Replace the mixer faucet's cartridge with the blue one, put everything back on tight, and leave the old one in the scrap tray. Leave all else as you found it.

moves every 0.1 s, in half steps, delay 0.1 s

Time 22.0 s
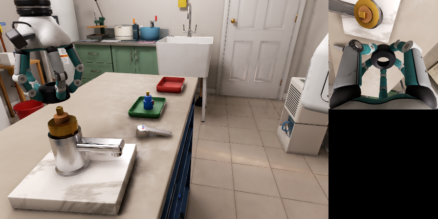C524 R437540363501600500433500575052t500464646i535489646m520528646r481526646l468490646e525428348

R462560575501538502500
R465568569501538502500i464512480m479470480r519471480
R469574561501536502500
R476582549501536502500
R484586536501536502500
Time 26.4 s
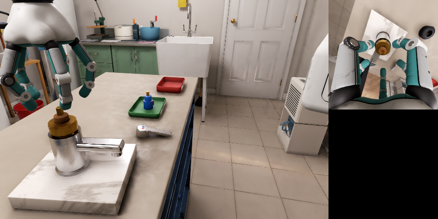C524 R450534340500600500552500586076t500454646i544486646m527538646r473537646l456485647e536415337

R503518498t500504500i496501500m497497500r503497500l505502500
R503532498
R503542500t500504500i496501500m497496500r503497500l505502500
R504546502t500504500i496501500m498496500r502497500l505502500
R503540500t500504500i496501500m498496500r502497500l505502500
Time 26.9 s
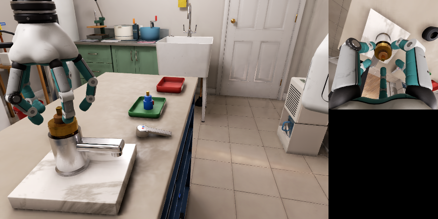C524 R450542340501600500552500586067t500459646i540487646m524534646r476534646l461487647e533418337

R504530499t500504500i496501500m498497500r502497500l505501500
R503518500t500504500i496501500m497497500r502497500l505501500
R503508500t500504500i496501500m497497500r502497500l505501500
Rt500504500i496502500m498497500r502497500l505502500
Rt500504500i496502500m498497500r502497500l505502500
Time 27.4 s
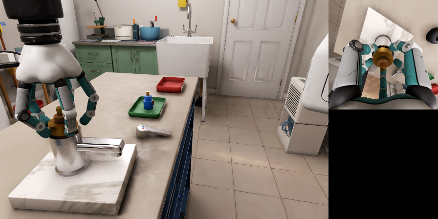C524 R450548340500600500552500586056t500465646i534489646m521529646r478530646l468489647e530421337

Rt500504501i496502501m498497501r502497501l500501500
R503498500t500504500i496501500m498497500r502497500
Rt500499500i495501500m497496500r502497500l500500499
Ri494502500m497496500r503496500
Rt500502499i498500499m499499499r501499499l503500499
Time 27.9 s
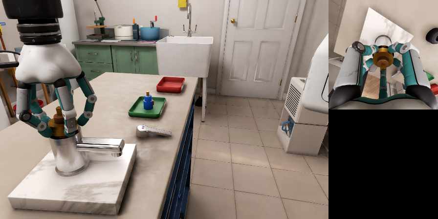C524 R450548340500600500552500586048t500467647i530490647m519526647r481526647l468490647e530421337

Rt500515494i483506491m490486492r510486492l518506492
Rt500526488i468511480m481474481r519474482l533511482
Rt500532482i460514471m476466472r525467473l541513472
Rr524467473
Ri461512472
R504494502
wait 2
R506494501501474502500
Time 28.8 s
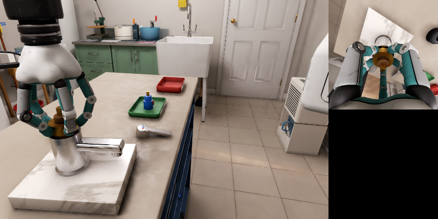C524 R450549340500600500552500586043t500470646i528491646m517524646r482524645l471491646e530421337

R506494501501444502500
R504494502500418500500
R504494502500402500500
R504494502500396500500
R504494502502394499500
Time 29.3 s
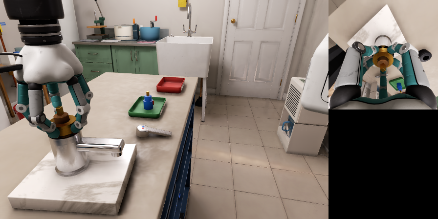C524 R450549340500600500499500600043t500470646i528491646m517524646r483524645l471491646e530421337

R504494502502394499500
R504494502500394500500i461513472m476468473r523468474l538513473
R504494502500394500500
R504494502500394500500
R504494502500394500500
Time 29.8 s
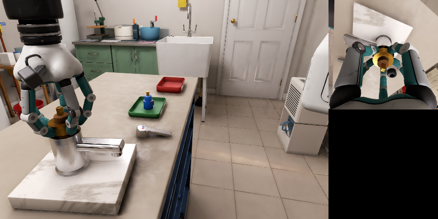C524 R450549340500600500417500556043t500470646i528491646m517524646r483524645l471491646e530421337

R504494502500394500500
R504494502501394502500
R504494502500394500500
R504494502500394500500
R504494502500394500500
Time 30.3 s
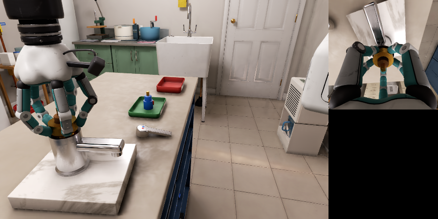C524 R450548340500600500407500462043t500470646i528491646m517524646r483525645l471491646e530421337

R504494502500394500500
R504494502500394500500
R504494502500394500500
R504494502500394500500
R504494502500394500500
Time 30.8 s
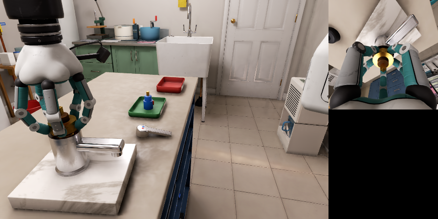C524 R450548340500600500479500402043t500470646i528492646m517524646r482525645l471491646e530421337

R504494502500394500500
R504494502500394500500i462513473m477467473r525468474l539513472
R504494502500394500500
R504494502500396500500
R504494502500410500500
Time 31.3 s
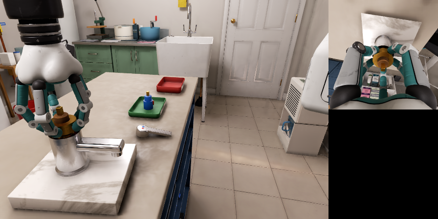C524 R450548340500600500569500428043t500470646i528492646m517524646r482525646l471491646e530421337

R504494502500428500500
R504494502500456500500
R504494502500482500500
hold
hold
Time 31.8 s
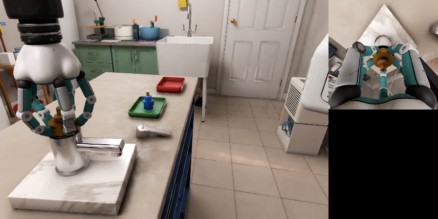C524 R450548340500600500596500474043t500470646i528492646m517524646r482525646l471491646e530421337

Rt500518491i477508488m486480488r515481488l524508487
Rt500502499i497501499m498498499r502498499l503501499
Rt500499500i501500500m500501500r500500501l500500501
Rr500501500l500500499
Rt500500499m500500499l500500499
R503496500500502500500t500500499i500500499m500500499r500500499
R503496500500504500500t500496499i504499499m503503499r499503499l498499499
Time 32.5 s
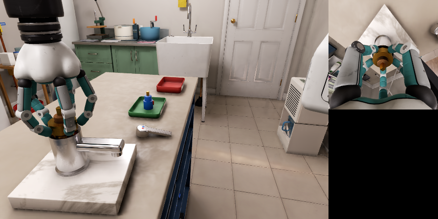C524 R450548340500600500597500474048t500468646i530491646m518526646r481527647l468490646e530421337

R503496500501510502500t500494501i508497500m505505501r497505500l496498500
R503496500501530502500t500494501i507497501r497505500l495498500
R504498499500554500500t500497501i504498501r498502501l497499501
R504498499500580500500
R503498500500596500500
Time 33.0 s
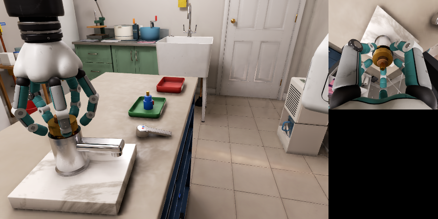C524 R450548340500600500588500453060t500461646i537488646m522531646r478531646l464488646e530421337

R502498499500602500500
R503498500500604500500
R503498500500604500500
R503498500500604500500
R503498500500604500500
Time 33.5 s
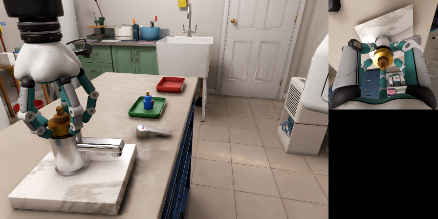C524 R450548340500600500514500401060t500461647i537488647m523531647r478531647l463488647e530421337

R503498500501602502500
R503498500501602502500
R503496500498604501500
R503496500498604501500
R503498500500604500500
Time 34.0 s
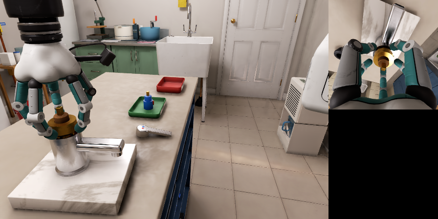C524 R450548340500600500426500432060t500461647i537488647m523531647r478531647l463488647e530421337

R502498499500604500500
R503498500500604500500
R503498500500604500500
R503498500500604500500
R503498500500602500500
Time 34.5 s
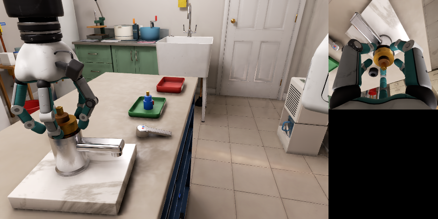C524 R450548340500600500403500523060t500461647i537488647m523531647r478531647l463488647e530421337

R503498500500602500500
R503496500501604502500
R503496500501604502500
R503498500498604501500
R503498500498604501500
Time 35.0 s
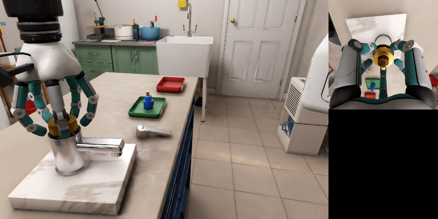C524 R450548340500600501463499593060t500461647i537488647m523531647r478531647l463488647e530421337

R503498500500602500500
R504498499500588500500
R504498499500572500500
R503496500501542502500
R503496500501514502500
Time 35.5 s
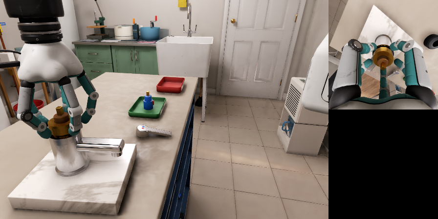C524 R450548340500600500546500589060t500461647i537488647m523531647r478531647l463488647e530421337

R503498500500502500500
hold
Rt500501500i499500500m499499500r501498500l502500500
Rt500505500i495501500m497496500r503496500l505501500
Rr503496500
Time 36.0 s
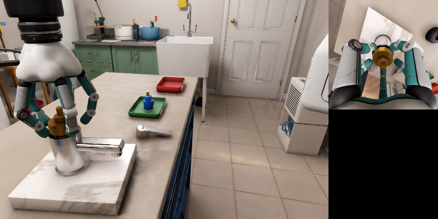C524 R450548340500600500552500585060t500462647i537488647m523531647r478531647l463488647e530421337

Rt500505500i495502500m497496500r503496500l505502500
Rt500505500i495502500m497496500r503496500l505502500
Rt500501500i495502500m497496500r503496500l505502500
R503498500500498500500t500499500i495502500m497496500r503495500l501500500
R503498500500496500500t500505498i495502498m497496498r503495498l506502498
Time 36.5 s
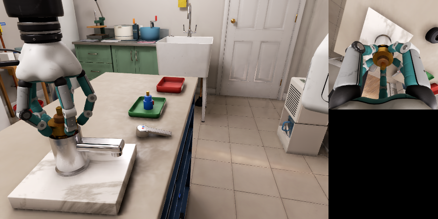C524 R450548340500600500552500585048t500467647i531490647m519526647r482526647l469490647e530421337

R503498500500492500500t500516494i481506491m489485491r512484491l520506491
R502498499500472500500t500525488i469510481m482475482r519475481l532511481
R503498500500448500500t500528485i465511477m479471478r522471476l536512476
R503496500500424500500t500527486r522471477l535512477
R503496500500406500500t500526486i466510479r521471478l535511478
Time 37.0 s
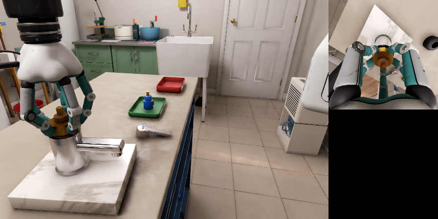C524 R450548340500600500532500595043t500469646i529491646m517524646r483524646l471491646e530421337

R503496500500398500500
R503496500500396500500
R503496500500396500500
R503496500500396500500
R503496500500396500500
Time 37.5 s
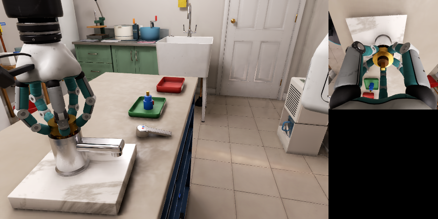C524 R450548340500600500452500588043t500469646i529491646m517524646r483524646l471491646e530421337

R506496501500396500500
R506496501500396500500
R504496502500396500500
R504496502500396500500
R504496502500396500500
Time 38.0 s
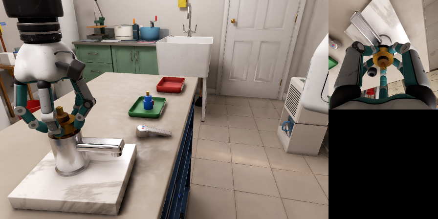C524 R450548340500600500400500501043t500469646i529491646m517524646r483524646l471491646e530421337

R504496502500396500500
R504496502502396499500
R504496502502396499500m480471479
R504496502500396500500
R504496502500396500500i465509479
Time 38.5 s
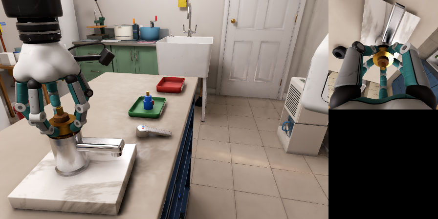C524 R450548340500600500443500418043t500469646i529491646m517524646r483524646l471491646e530421337

R504496502500396500500
R504496502500396500500
R505496504500396500500
R502496503501396502500
R502496503501396502500
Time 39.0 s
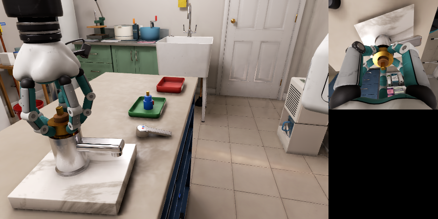C524 R450548340500600500536500407043t500469646i529491646m517524646r483524646l471491646e530421337

R502496503500396500500
R502496503500408500500
R502496503500426500500
R502496503501456502500
R502496503501482502500
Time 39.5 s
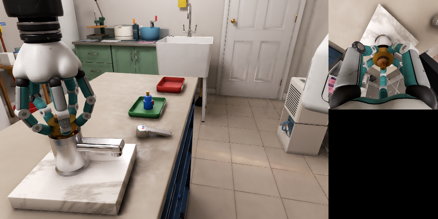C524 R450548340500600500592500461043t500469646i529491646m517524646r483524646l471491646e530421337

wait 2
R502496503500502500500t500522490i470508483m482475483r518474482l530509483
Rt500510496i486504494m492489494r508488494l514504494
Rt500499500i500500501m500500501r500500501l501500500
Ri501500500m500501500r500501500l499500500
hold
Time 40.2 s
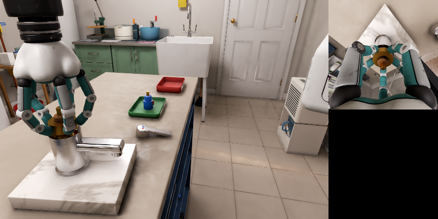C524 R450548340500600500597500475045t500468646i529491646m518524646r482525647l470491647e530421337

R501498502500504500500t500500499i500500499m500500499r500500499
R503498500500506500500t500498499i502499499m502501499r500501499l500499499
R503498500500510500500t500494500i506498500m505505500r497504499l495497499
R503498500501530502500m505506500r496506499l494497499
R503498500501556502500m503504501r496504500
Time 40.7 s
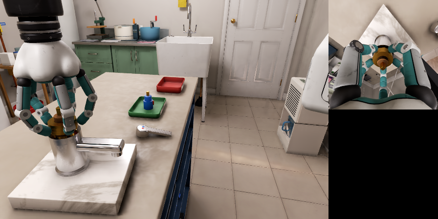C524 R450548340500600500596500470052t500465646i532490646m520527646r481527646l467490646e530421337

R503496500500580500500r498502500l498499500
R503498500500594500500
R503498500500602500500l501500501
R504498499500604500500
R503498500500604500500
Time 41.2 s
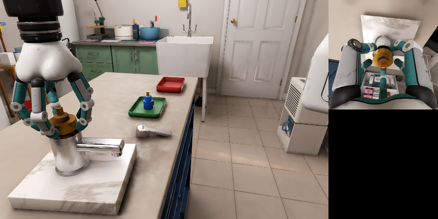C524 R450548340500600500551500414061t500461646i536488646m523531647r477531646l463488646e530421337

R503498500500604500500
R503498500501604502500
R503496500501604502500
R502496499498602501500
R503498500498602501500
